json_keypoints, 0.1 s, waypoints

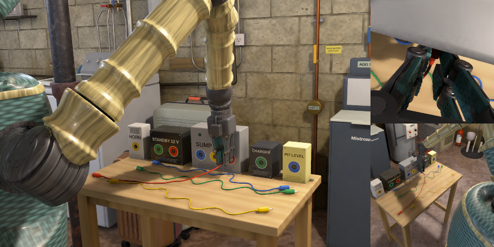R 759 -104 65, 8 1 -100, 21 -98 1, 14. Camera -329 -994 507, 70 68 -22, 69 -72 -5
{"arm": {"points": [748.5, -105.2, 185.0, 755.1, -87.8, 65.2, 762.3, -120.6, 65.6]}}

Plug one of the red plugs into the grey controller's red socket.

{"arm": {"points": [753.3, -104.8, 185.1, 761.5, -93.6, 65.5, 765.6, -113.2, 65.7]}}
